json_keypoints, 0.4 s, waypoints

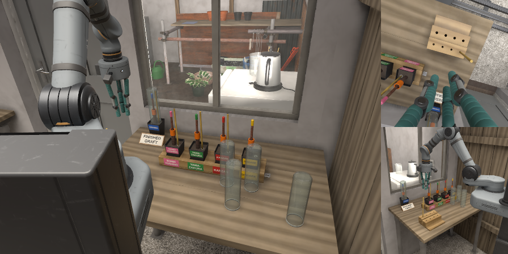R 561 100 295, 1 1 -100, -70 71 0, 24. Base. Camera -339 -234 723, 87 8 -48, 6 -100 -5
{"arm": {"points": [559.4, 99.0, 414.5, 576.5, 84.6, 294.6, 545.7, 116.1, 294.5]}, "base": [0.0, 0.0, 0.000]}

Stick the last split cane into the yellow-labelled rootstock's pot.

{"arm": {"points": [528.9, 162.9, 380.8, 546.8, 149.8, 260.8, 515.9, 181.2, 260.9]}, "base": [0.0, 0.2, 0.000]}
